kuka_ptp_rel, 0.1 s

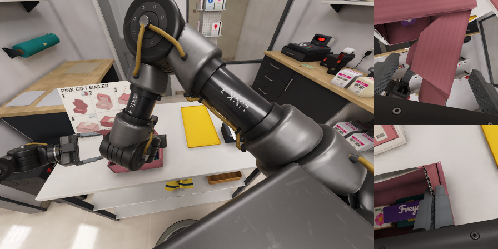R joints 119 -19 -128 120 -75 -18 66, 498 -57 161, 67 -21 -72, -31 -95 -2, 2. L joints 75 51 -93 91 -19 39 -148, 573 172 157, 8 -94 -33, 89 -8 44, 98. Torso joints 756. Base. Head -26 46. Camera 122 -34 613, 63 -30 -72, -43 -90 0

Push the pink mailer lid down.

R: GRIP(3.9)
L: PTP_REL {A1 0.63, A2 -2.04, A3 -1.15, A4 -1.81, A5 -0.44, A6 1.91, A7 -2.46}
